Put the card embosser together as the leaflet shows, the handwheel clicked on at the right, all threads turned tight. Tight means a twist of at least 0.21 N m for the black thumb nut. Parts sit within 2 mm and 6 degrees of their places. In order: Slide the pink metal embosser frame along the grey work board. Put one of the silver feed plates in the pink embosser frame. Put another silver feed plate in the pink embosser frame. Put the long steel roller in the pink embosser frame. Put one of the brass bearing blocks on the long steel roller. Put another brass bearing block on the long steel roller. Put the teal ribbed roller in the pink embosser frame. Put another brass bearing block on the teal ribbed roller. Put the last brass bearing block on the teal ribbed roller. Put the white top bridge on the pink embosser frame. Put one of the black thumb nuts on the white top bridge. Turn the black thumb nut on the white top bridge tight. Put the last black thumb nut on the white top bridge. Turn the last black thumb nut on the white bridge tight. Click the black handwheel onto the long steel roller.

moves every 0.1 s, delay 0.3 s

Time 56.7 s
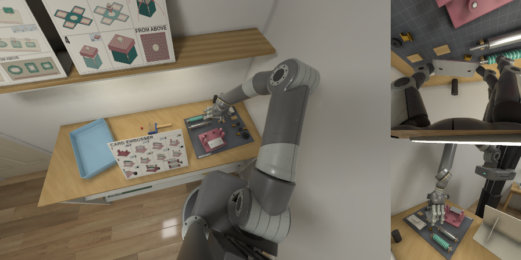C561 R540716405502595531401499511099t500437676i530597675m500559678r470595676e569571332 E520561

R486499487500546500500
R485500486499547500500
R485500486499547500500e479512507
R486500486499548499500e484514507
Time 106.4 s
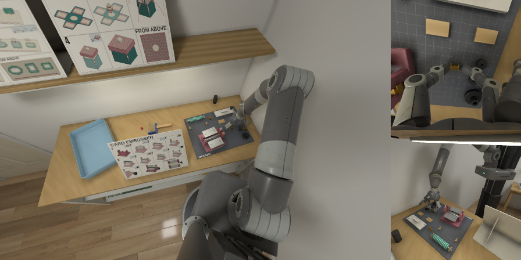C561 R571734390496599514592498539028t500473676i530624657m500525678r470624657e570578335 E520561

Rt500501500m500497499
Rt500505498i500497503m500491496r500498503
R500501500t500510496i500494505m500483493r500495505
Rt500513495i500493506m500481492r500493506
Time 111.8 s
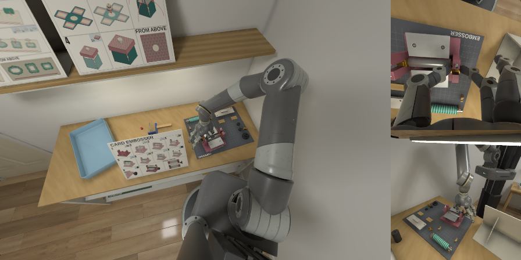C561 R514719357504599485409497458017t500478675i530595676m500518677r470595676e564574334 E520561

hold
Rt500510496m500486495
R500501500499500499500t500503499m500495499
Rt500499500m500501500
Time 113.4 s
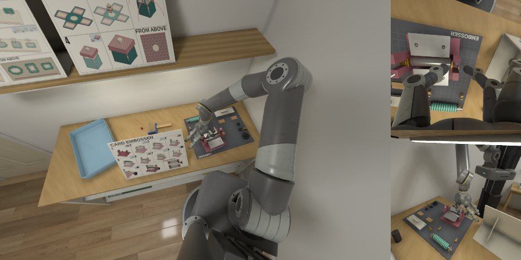C561 R514714357503599485409496458034t500470675i530620661m500528678r470622660e565571333 E520561

hold
hold
hold
R497498509501509500500t500498500m500502500e503503501
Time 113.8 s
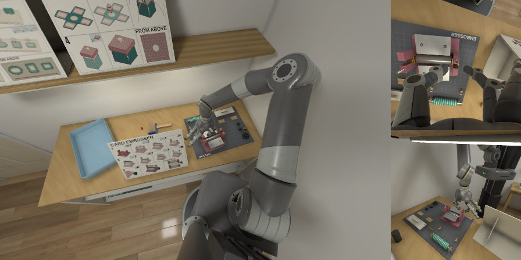C561 R514709357503599485409496458034t500470675i530624657m500528678r470621660e566566330 E520561

R495496519501519500500
R492496531502528500500
R489498541503535500500
R486501548504540499500
R486507550504543498500
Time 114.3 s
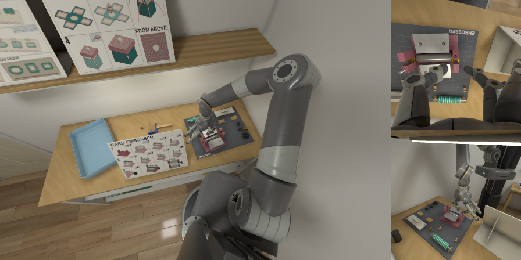C561 R513708361501599486404497471036t500469675i530624657m500529678r470621660e567567331 E520561

R486514550504544498500
R487520548504544498500
R487525546503543497500
R487528543503541497500e469536515
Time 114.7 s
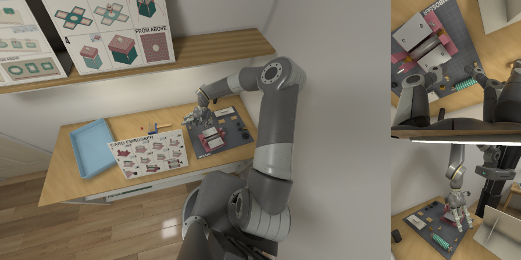C561 R507709381496600492405499530038t500469675i530624657m500530678r470621660e560572335 E520561

R489526537503535497500e473534511
R493522528502527497500e478531508
R495515517502516498500e485520504
R498510508502507499500
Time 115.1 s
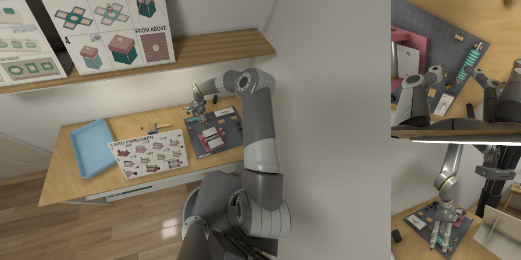C561 R501719402497600497444501583038t500469675i530624657m500530678r470621660e546586342 E520561

R500504503
R501502500501500500500
hold
R500500500
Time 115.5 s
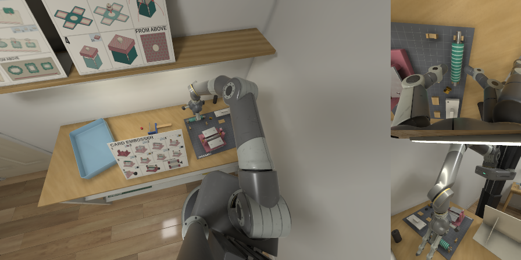C561 R499726410500600499469501595038t500469675i530624657m500530678r470621660e539596344 E520561

hold
hold
R500506500r500503497
R500512500500501500500t500503500i500498501m500494499r500502498
R500516500t500499500i500501500m500499500r500503497
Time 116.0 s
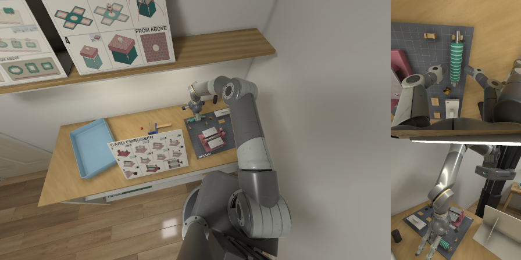C561 R499727411500600500469500595038t500469675i530624657m500530678r470621660e539596344 E520561

R501516501t500505499i500499501m500492498r500503498
R501512500t500502501i500502499m500498501r500504496
R500506500t500509501m500497501r500504496
Rt500503501m500497501
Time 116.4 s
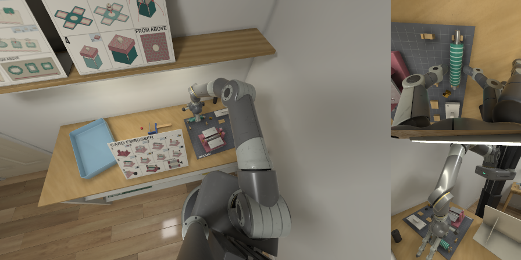C561 R499732410500600500470501595034t500469675i530623658m500527677r470620661e538602345 E520561

Rt500501500m500495500
Rt500506498i500499501m500490497r500499501
Rt500519493i500496503m500473489r500494505
Rt500530487i500492506m500459478r500493506
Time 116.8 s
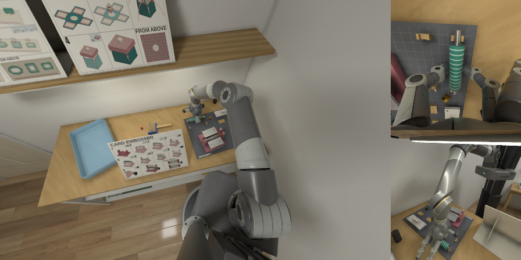C561 R499735411500600500470500595027t500474676i530625657m500524678r470624657e538603345 E520561

Rt500532484i500492506m500455474r500492506
Rt500532485i500492506m500454474r500492506
Ri500492506r500492506
R500498500i500492505r500492505
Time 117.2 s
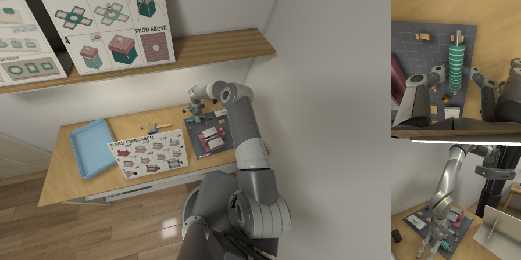C561 R499735411500600500470500595023t500476675i530619662m500522678r470619661e538603345 E520561

Rt500530486i500492505r500492505
R500498500i500492505r500492505
Ri500492505r500492505
Ri500492505r500492505
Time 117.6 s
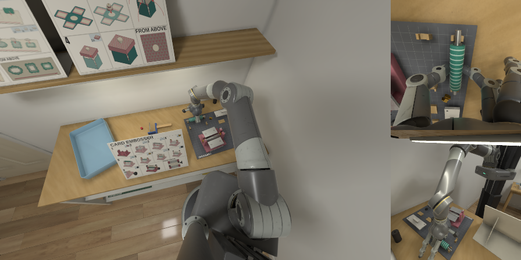C561 R499735411500600500470500595022t500477675i530610668m500522678r470609668e538603345 E520561

Ri500492504r500492504
R500497500
R501492499
R503486495i500497501m500454473r500498501
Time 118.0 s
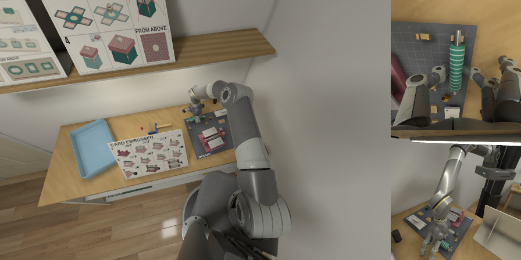C561 R499735411500600500470500595022t500477675i530600674m500522678r470600674e538603345 E520561

R507480489500499501500
R513474481
R519470472500498500500
R523469465
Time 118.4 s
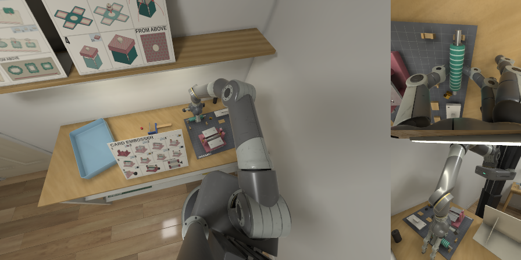C561 R500731409500600500470500595022t500477675i530595676m500522678r470596676e539599344 E520561

R525469461499497500500
R527471459499497500500
R528474458499498500500
R529478457498498500500
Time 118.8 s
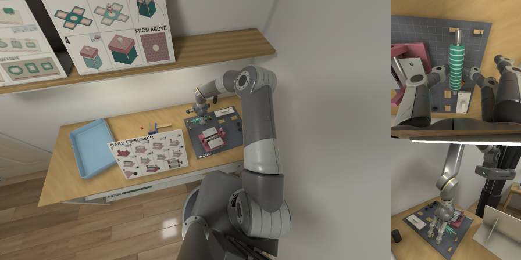C561 R510716394499600501466499594022t500477675i530594676m500522678r470595676e549575337 E520561

R529481456498497499500e521469476
R527487459499497499500
R522493465499498500500
R515501476
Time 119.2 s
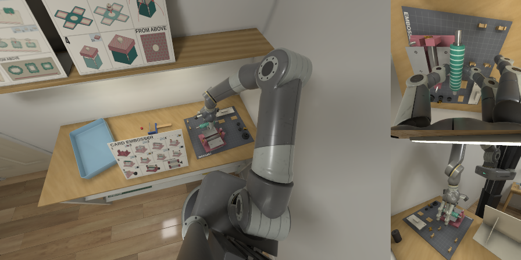C561 R522706375499600501463499593022t500477675i530594676m500522678r470595676e558558326 E520561

R508510487
R504514495
R502513498
R500509499
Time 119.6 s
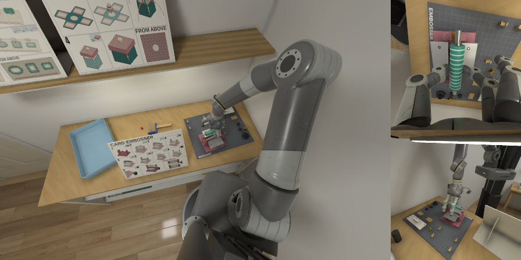C561 R529707364499600500461499592022t500477675i530594676m500522678r470595676e561554322 E520561

R500504499
R500501500
R500500500500499500500
R500499500
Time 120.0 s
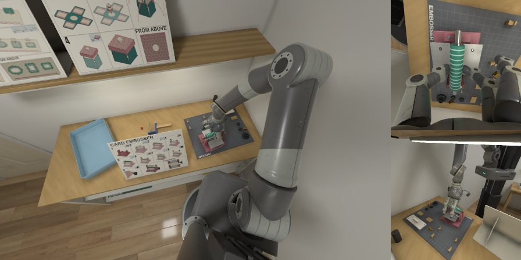C561 R530711363499600500461500592022t500477675i530594676m500522678r470595676e560556324 E520561

hold
hold
R501500500
R501502500
R501504500501500499500
